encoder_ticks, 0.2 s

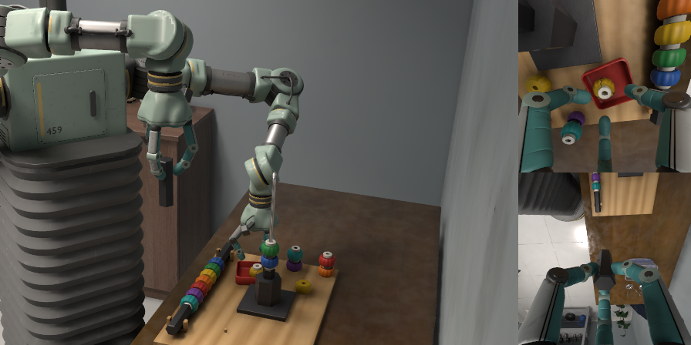R joints 122 3 -108 68 -90 108 -162, 524 23 464, 0 0 -100, 99 12 0, 21, tips 0 -19 146, 17 9 146, -16 9 147. L joints 72 75 -110 121 -136 72 -85, 319 391 77, 0 0 -100, -47 -88 0, 49, tips 0 40 142, 25 -15 133, -25 -14 133. Torso joints 431. Base. Camera 1537 -500 925, -75 54 -38, 57 82 5
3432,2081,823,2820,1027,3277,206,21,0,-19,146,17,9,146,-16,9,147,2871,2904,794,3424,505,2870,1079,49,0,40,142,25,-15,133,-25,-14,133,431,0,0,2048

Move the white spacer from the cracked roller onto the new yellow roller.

3432,2081,823,2820,1027,3277,205,6,0,-9,141,7,3,141,-5,1,141,2871,2904,793,3424,505,2870,1079,38,0,29,133,22,-13,133,-21,-12,132,431,0,0,2048
